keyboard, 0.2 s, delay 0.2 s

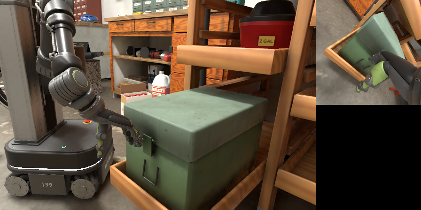R -104 286 525, 10 99 -12, 79 0 62, 83, tips 16 -2 113, 25 98 111, 7 102 114, -11 101 110, -29 97 91. Camera 511, 1 30 96, 100 -2 0

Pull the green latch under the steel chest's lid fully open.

> d6 r11 s2 k1 ring 0 2 -1
